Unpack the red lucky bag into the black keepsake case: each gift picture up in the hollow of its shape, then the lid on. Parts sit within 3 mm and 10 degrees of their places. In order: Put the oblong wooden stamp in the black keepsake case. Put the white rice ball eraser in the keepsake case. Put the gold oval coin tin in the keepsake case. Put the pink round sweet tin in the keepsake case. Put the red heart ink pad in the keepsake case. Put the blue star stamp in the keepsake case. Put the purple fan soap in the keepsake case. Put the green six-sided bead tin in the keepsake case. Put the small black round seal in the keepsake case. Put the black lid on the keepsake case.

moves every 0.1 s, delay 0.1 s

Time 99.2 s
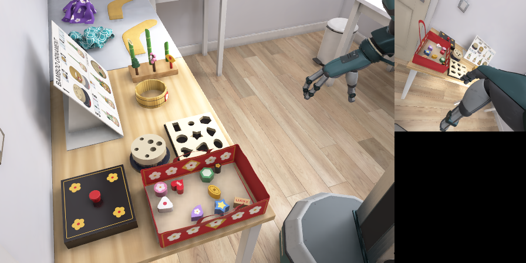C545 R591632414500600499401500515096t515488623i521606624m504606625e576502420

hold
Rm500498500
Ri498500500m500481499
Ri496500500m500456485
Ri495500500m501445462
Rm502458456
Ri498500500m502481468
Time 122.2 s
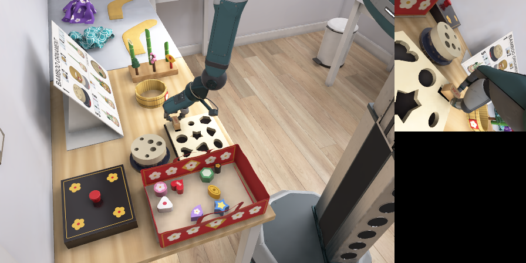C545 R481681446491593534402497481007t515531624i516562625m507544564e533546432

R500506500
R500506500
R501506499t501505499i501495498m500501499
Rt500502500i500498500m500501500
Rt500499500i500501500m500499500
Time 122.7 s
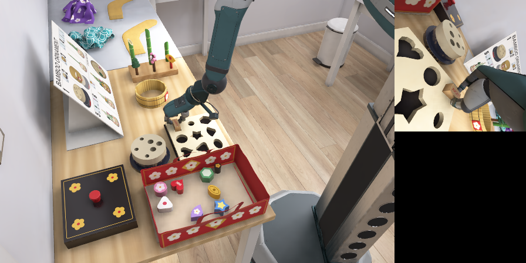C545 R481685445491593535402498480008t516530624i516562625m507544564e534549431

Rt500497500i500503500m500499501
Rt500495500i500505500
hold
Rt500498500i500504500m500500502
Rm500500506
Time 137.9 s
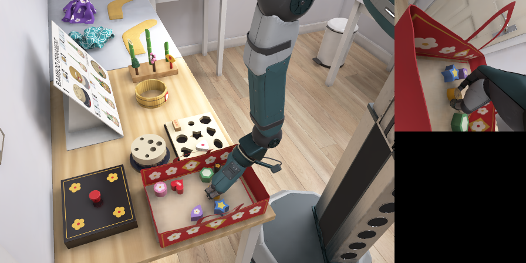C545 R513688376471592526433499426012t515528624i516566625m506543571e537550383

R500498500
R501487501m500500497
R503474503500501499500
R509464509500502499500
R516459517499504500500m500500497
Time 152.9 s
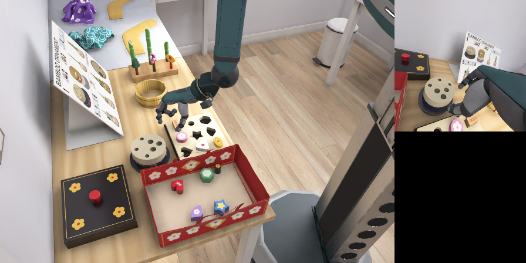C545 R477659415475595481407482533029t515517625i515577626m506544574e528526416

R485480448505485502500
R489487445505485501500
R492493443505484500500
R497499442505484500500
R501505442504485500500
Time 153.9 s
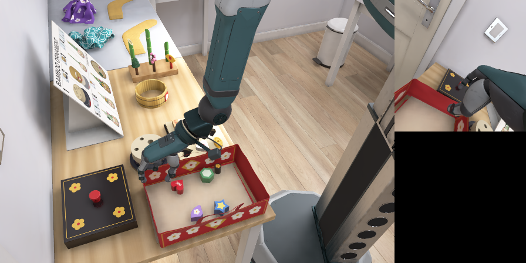C545 R476662362483598488404481478029t515517625i515577626m506544575e533533385

R520537522504501494500
R514529537504505493500
R508521542504506492500
R504514537503506492500
R502510528502505493500
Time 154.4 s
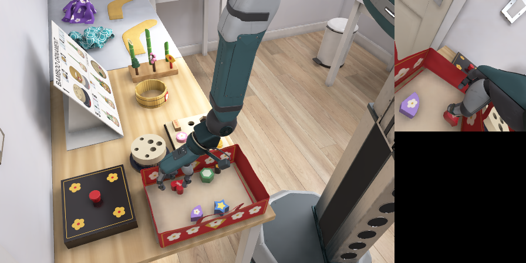C545 R484677375494600495402493480029t515517625i515577626m506544575e532541391

R499505516501503496500
hold
R500500502
hold
hold
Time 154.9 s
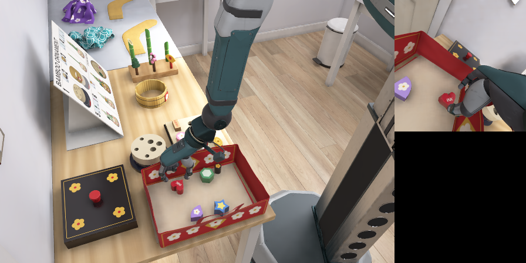C545 R485680382500600497401500484029t515517625i515577626m506544575e532542396

hold
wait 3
R499509500
R499517500
R500518500
R500513500
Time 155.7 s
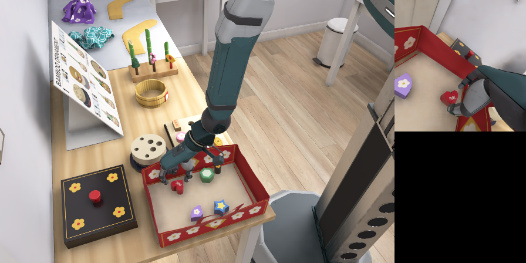C545 R485685382500600497401500484029t515517625i515577626m506544575e532546396

R500507500
hold
R500500500
Rt500505500i500494500
hold
Rt500505500i500494500
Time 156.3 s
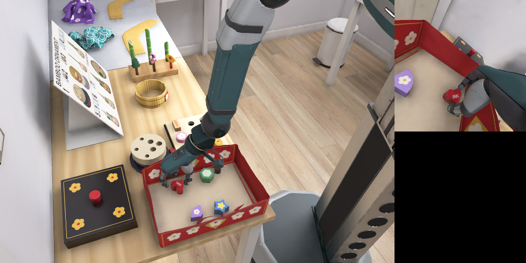C545 R485688382500600497401500484024t515520625i515573626m506544574e534550396

Rt500504500i500494500
Rt500504500i500494500
Rt500503499i500496499
Rt501508498i501491498m500500498
Rt500510498i501490498m500500497
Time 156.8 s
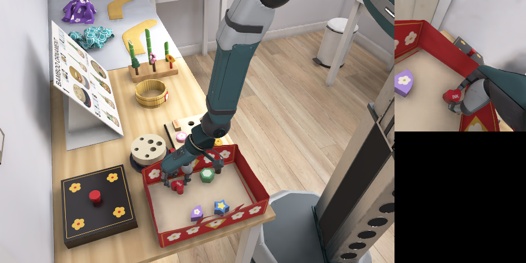C545 R485688382500600497401500484020t515522624i515569626m507544574e534550396

Rm500500497
Rm500500497
Rm500500497
Rt501507499i501493498m500500497
Rt501506500i501494499m500500497
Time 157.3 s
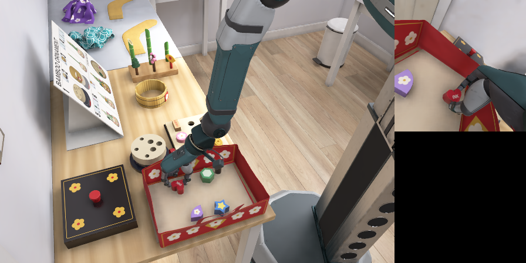C545 R485688382500600497401500484019t515522624i515569626m507544569e534550396

R500498500
R500489498499502500500t501506499
R501480495497503500500
R504474485494505499500
R506472475491507499500
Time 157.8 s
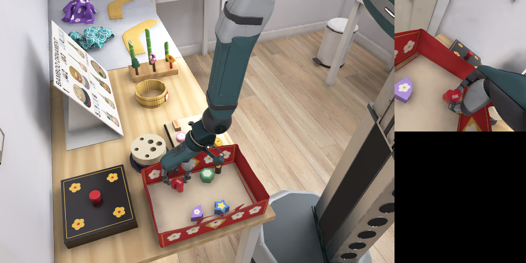C545 R485680379500600492401499489020t515522625i515569626m507544567e532542394

R509470467489507499500
R512468464489506500500
R514465464490504500500t501508499i501492498
R515463466491503500500t501509499
R516461470492502500500i501491498m500500499
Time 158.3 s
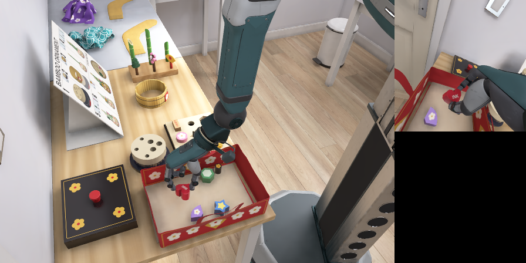C545 R491664363499597475400499498020t515522625i515569626m507544567e533529385

R518458477493502500500t501510498i501491498m500500498
R519455489494503500500m500500497
R519455503495504499500m500501498
R516462521497507499500m500501498
R512471536498509500500
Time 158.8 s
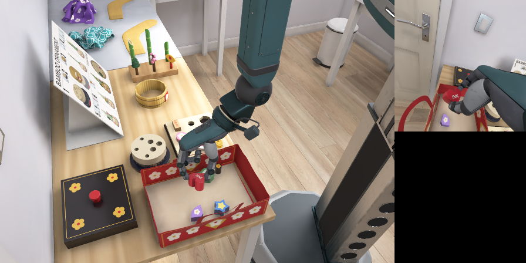C545 R500641357497594465400499505019t515522625i515569626m507545564e536508380

R507483545499511500500
R503494550500511500500
R499504552501511500500
R496511552502511499500
R493518550503509499500
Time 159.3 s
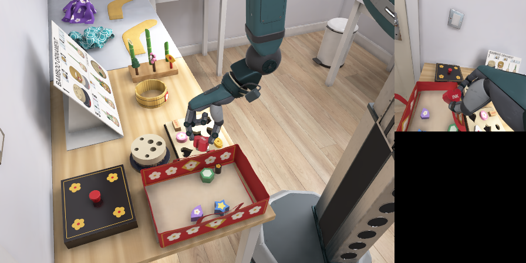C545 R502636382490593465403499524020t515522624i515569626m507545563e534500394

R491524547505507499500
R490529544506505498500
R489533541506503498500
R488537536508500497500
R488541531509496497500
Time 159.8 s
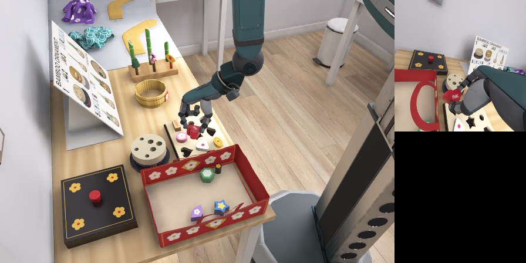C545 R496653406491597476406499533020t515522624i515569626m507545563e529515413

R488544526510493497500
R489544521510491497500
R491540514509490498500
R494534508508490498500
R497526505507491499500
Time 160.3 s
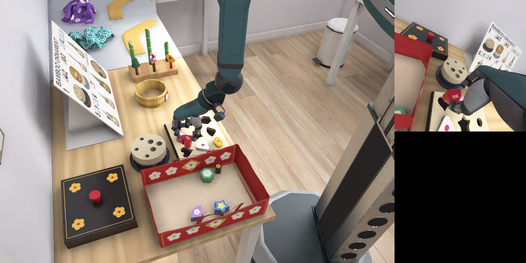C545 R491676416499600492401500517020t515522624i515569626m507545563e529536418

R499519503505493500500
R499510501503496500500t501509499
Rt500506499i500494499m500499501
R500500500m500499503
hold
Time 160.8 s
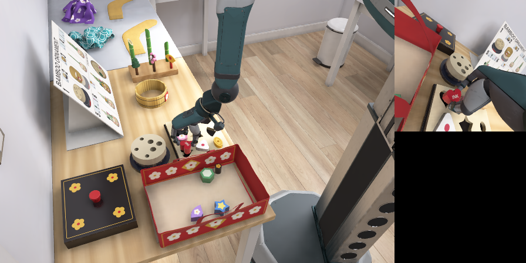C545 R490681417500600497401500511020t515522625i515569626m507545564e530541418

R501501500m500500503
R501503500
R500506499
R500505500498503501500
R501502501495507501500
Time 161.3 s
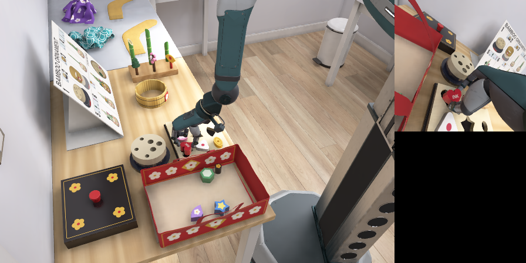C545 R490682416499600497401500511020t515522625i515569626m507544567e530542418

R502501503492511501500
R502501504490514502500t501507499i501492499
R503501504490515503500t501508499i501492498
R503502503489515504500i501491498m500500499
R503502503489515505500t501509499i502490498m500500498
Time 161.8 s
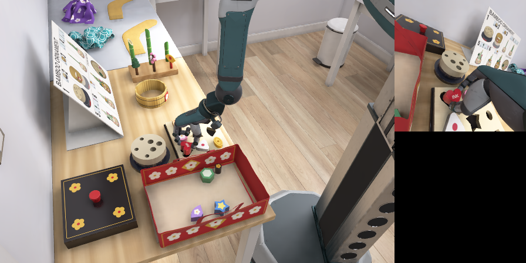C545 R491682417492598481407499536019t514522625i515569626m507544567e531544420

R503502503490514505500t501510498
R503502502491512504500m500500498
R502502502493509504500
R502502501496505502500
R501501501
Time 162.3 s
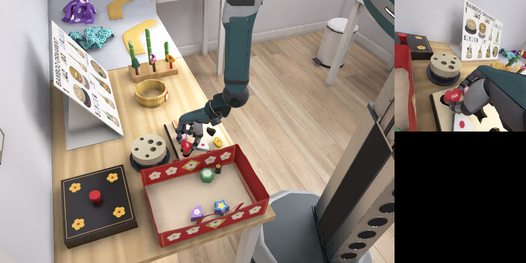C545 R492683418481593470415499553019t514523624i516569626m507544565e532547421

R500499499501499500500
R499497498502497499500
R498496497502496498500t501508499i500491498m500501499
R497497496502496498500t501505500i500494499m500500501
R498499497502497499500m500500502
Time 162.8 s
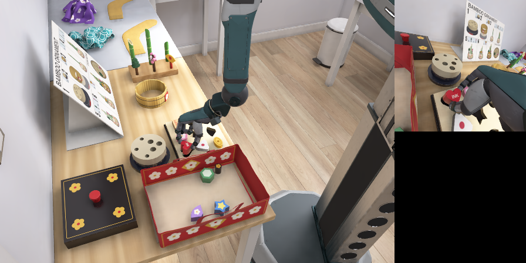C545 R491682417484594471413500549019t514522624i515569626m507545564e531545421

Rt501506499m500499503
hold
hold
R501502500
R501505500
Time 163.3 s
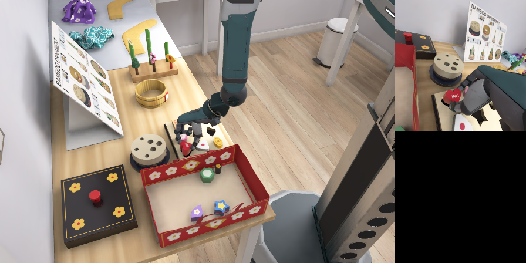C545 R491682416485595472412500548019t515522625i515569626m507544567e531545420

R501506500
R500505500
R500503500
hold
hold
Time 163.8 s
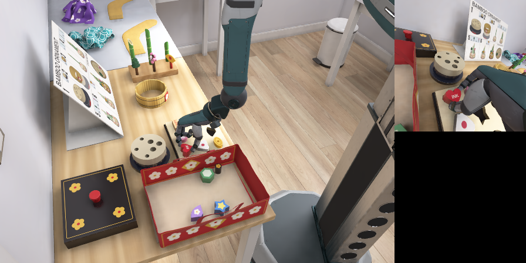C545 R491684416485595472412500548019t515522625i515569626m507544567e532547420

hold
R499501500
R499502499t501504499i501495499m500500501
R500502498t500502500i500498500
R500501499t500499500i500501500m500500499
Rt500497500i500503500m500500499
R500500500500500500500t500495500i500505500
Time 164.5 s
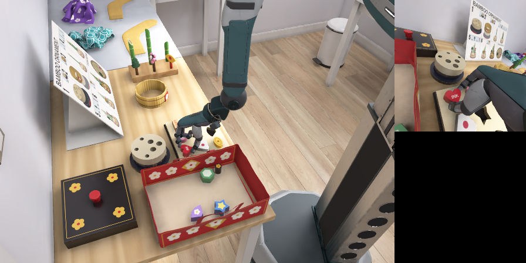C545 R491685416485595472412500547021t515521625i515570626m507544567e532548420

Rt500493500i500508500m500500504
Rt500497500i500506500m500500505
Ri500502499m499500506
Rt500502500
hold
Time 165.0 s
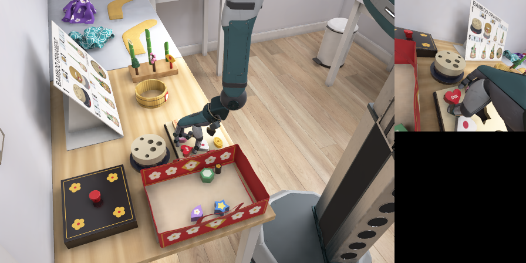C545 R491685416485595472412500547029t514516625i515577626m506543572e532548420

Rm500500501
Rm500500501
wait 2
R502489499501499501500
R507477498501498503500t500505500i500495500
R518470494503497506500t501504499i501497500
R530468489504494509500t500504500i500496500
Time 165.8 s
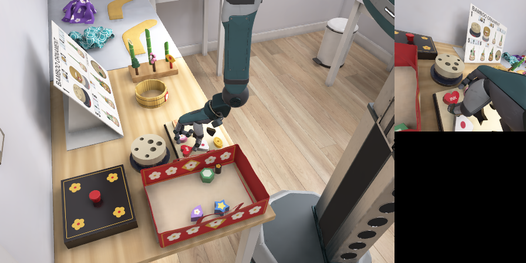C545 R493678415482595473411496546025t515519625i515575625m506543574e530541419

R539468485505493509500t500504500i500497500
R544470483504493507500t500499500i499500500
R545474479504492504500t500504499i500496499m500500499
R545479475504490502500t500499500i500499500m500500501
R542489468504487501500
